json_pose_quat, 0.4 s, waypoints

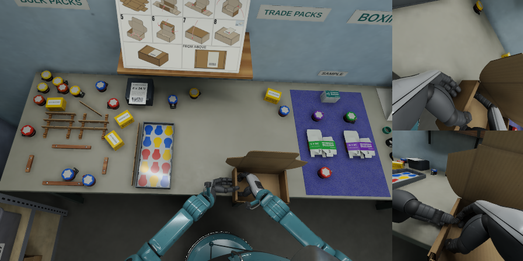R 397 16 25, 2 45 -89, 100 -9 -3, 41, tips 17 19 125, 22 74 125, 5 75 126. L 396 48 55, 21 -96 -17, -56 -27 79, 51, tips 15 -13 124, 21 -80 126, 3 -78 126. Base. Camera 178 244 1095, 40 -4 -92, 2 -100 5
{"right": {"position": [0.397, 0.016, 0.025], "rotation": [0.168, -0.719, -0.654, -0.163], "gripper": 0.041, "thumb": [0.017, 0.019, 0.125], "index": [0.022, 0.074, 0.125], "middle": [0.005, 0.075, 0.126]}, "left": {"position": [0.396, 0.048, 0.055], "rotation": [0.584, 0.749, -0.161, 0.269], "gripper": 0.051, "thumb": [0.015, -0.013, 0.124], "index": [0.021, -0.080, 0.126], "middle": [0.003, -0.078, 0.126]}, "base": [0.000, 0.000, 0.000]}

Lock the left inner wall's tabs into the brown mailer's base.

{"right": {"position": [0.394, 0.022, 0.023], "rotation": [0.175, -0.715, -0.656, -0.166], "gripper": 0.042, "thumb": [0.024, 0.017, 0.124], "index": [0.025, 0.072, 0.126], "middle": [0.004, 0.074, 0.125]}, "left": {"position": [0.393, 0.041, 0.050], "rotation": [0.553, 0.717, -0.277, 0.320], "gripper": 0.055, "middle": [0.003, -0.087, 0.128]}, "base": [0.000, 0.001, 0.000]}
